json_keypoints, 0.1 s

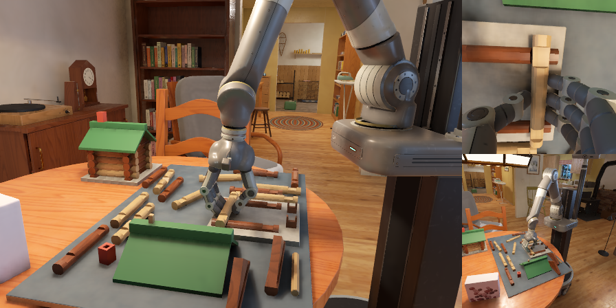R 458 47 51, 6 -1 -100, 97 -25 6, 18, tips 0 -22 175, 30 19 178, 0 20 178, -30 20 178. Base. Camera 497 832 404, -5 -96 -27, -100 5 2
{"arm": {"points": [450.4, 48.6, 170.5, 439.5, 51.8, 49.5, 476.5, 42.2, 52.0], "thumb": [0.0, -22.2, 175.3], "index": [30.3, 19.4, 177.8], "middle": [0.0, 19.5, 177.8], "ring": [-30.3, 19.6, 177.8]}, "base": [0.0, 0.0, 0.000]}

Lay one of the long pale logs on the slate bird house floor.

{"arm": {"points": [449.8, 49.1, 170.0, 439.8, 51.8, 49.0, 475.4, 42.7, 51.5], "thumb": [0.0, -23.2, 175.2], "index": [30.3, 20.4, 177.8], "middle": [0.0, 20.5, 177.8], "ring": [-30.3, 20.6, 177.8]}, "base": [-0.1, 0.0, 0.000]}
